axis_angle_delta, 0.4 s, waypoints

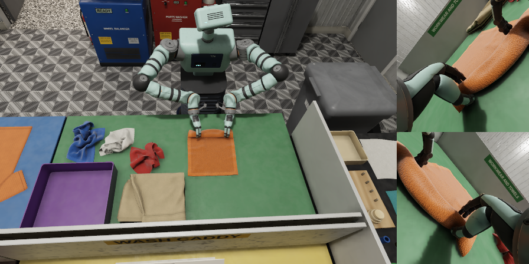R 535 -68 823, 28 3 -96, 95 12 28, 34, tips 12 15 105, 17 60 106, 4 62 106. L 534 97 822, 27 -3 -96, -96 12 -27, 34, tips 13 -16 105, 18 -63 106, 4 -62 105. Base. Camera 1321 -165 1953, -58 7 -81, 6 100 5

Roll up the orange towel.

right position: 0.4 0.1 0.2; rotation: -0.11 0.99 0.00 14.0; gripper: 2.0; thumb: 0.0 0.7 0.0; index: 0.0 -0.6 0.0; middle: 0.0 -0.7 0.0
left position: 0.4 0.0 0.2; rotation: 0.13 0.99 0.00 13.4; gripper: 1.9; thumb: 0.0 -0.7 0.0; index: 0.0 1.0 0.0; middle: 0.0 0.8 0.0
base: 0.0 0.0 0.0
